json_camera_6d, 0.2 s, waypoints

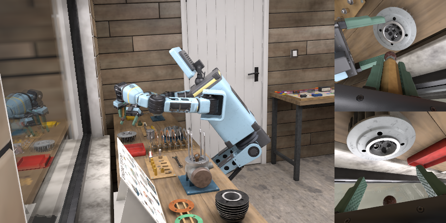R -279 83 2149, -31 83 -47, 88 6 -47, 91. L -307 20 2095, -5 82 57, -65 41 -64, 25. Base. Camera 672, -6 -97 -23
{"right": {"position": [-0.279, 0.083, 2.149], "rotation": [0.358, 0.557, 0.749, 0.881, 0.063, -0.468], "gripper": 0.091}, "left": {"position": [-0.307, 0.020, 2.095], "rotation": [0.759, 0.397, -0.516, -0.650, 0.406, -0.643], "gripper": 0.025}, "base": [0.000, 0.000, 0.000]}

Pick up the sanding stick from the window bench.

{"right": {"position": [-0.278, 0.084, 2.150], "rotation": [0.366, 0.558, 0.745, 0.877, 0.060, -0.476], "gripper": 0.091}, "left": {"position": [-0.313, 0.021, 2.084], "rotation": [0.839, 0.198, -0.507, -0.539, 0.439, -0.719], "gripper": 0.000}, "base": [0.000, 0.000, 0.000]}
